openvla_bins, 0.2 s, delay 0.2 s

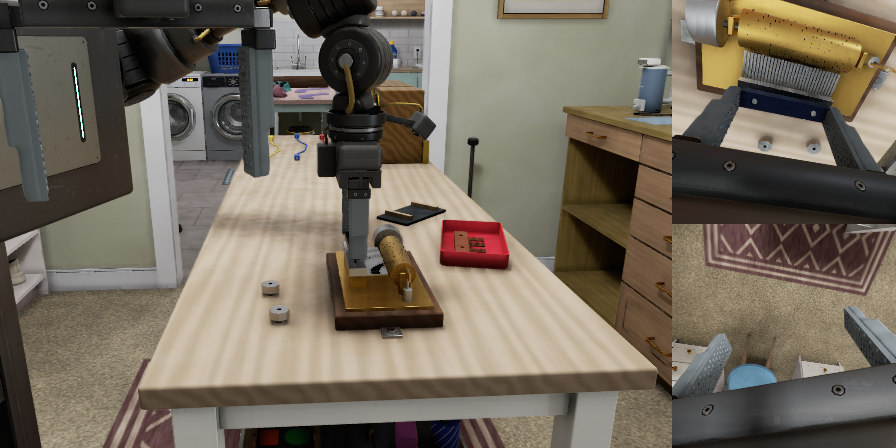R -103 -34 334, 0 95 30, 89 -14 44, 110. L 22 15 728, -1 96 30, 8 30 -95, 81. Camera 307, 0 -95 -30

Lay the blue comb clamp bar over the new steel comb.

128 128 128 128 128 128 255 129 129 127 128 128 128 174
